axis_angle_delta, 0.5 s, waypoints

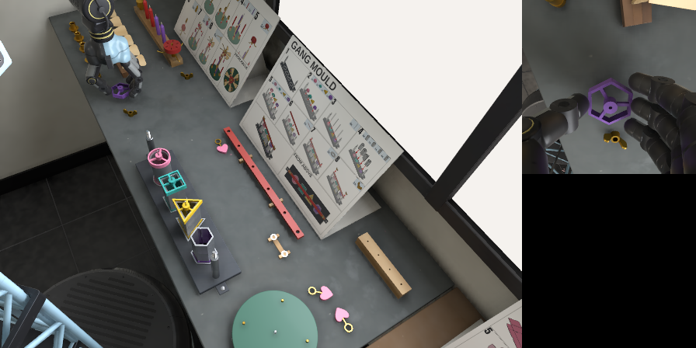R 617 52 47, 1 -1 -100, 52 -85 2, 48, tips 0 -35 176, 30 30 178, 0 36 179, -30 31 178. Camera -172 -514 905, 57 9 -82, 23 -97 6

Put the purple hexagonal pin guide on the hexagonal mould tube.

position: -3.9 -0.9 3.0; rotation: -0.01 0.00 -1.00 7.2; gripper: 3.3; thumb: 0.0 0.2 0.0; index: 0.0 0.1 0.0; middle: 0.0 -0.5 -0.1; ring: 0.0 0.1 0.0
